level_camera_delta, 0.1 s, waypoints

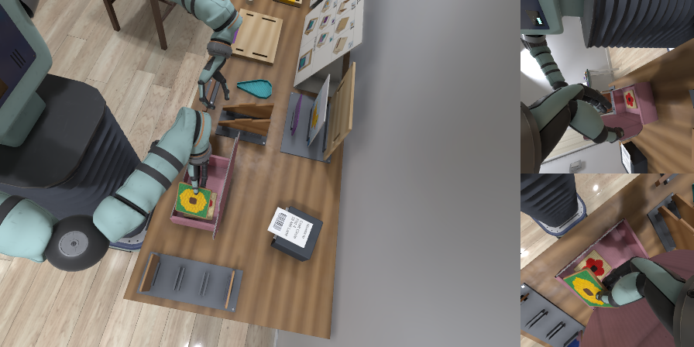R -68 694 237, -2 65 -76, 20 74 64, 2, tips 13 31 104, 18 45 105, 3 46 105. L -27 638 481, 42 74 -52, 77 0 64, 39, tips 12 -14 104, 18 -65 105, 4 -65 105. Base. Camera 840, 13 91 38, 99 -14 0

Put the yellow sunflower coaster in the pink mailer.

R502503511497492504498t500504499i500497499m500499500 L500500500500500500499t500500500i500500500m500500500 B501501499
